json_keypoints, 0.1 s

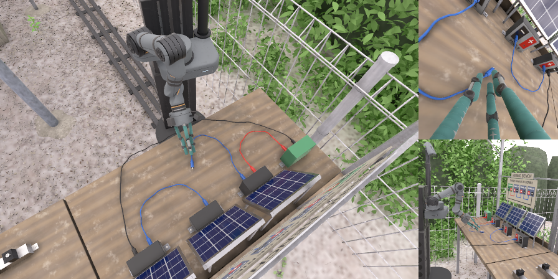R 489 -83 49, 76 -1 -64, 64 -1 76, 27. Base. Camera 964 -211 1093, -43 20 -88, 34 94 4
{"arm": {"points": [397.2, -81.9, 126.0, 473.9, -82.4, 30.8, 504.0, -82.9, 66.6]}, "base": [0.0, 0.0, 0.000]}

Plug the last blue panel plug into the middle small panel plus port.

{"arm": {"points": [407.8, -69.0, 118.9, 484.2, -80.1, 24.1, 513.8, -84.8, 60.0]}, "base": [0.1, 0.0, 0.000]}
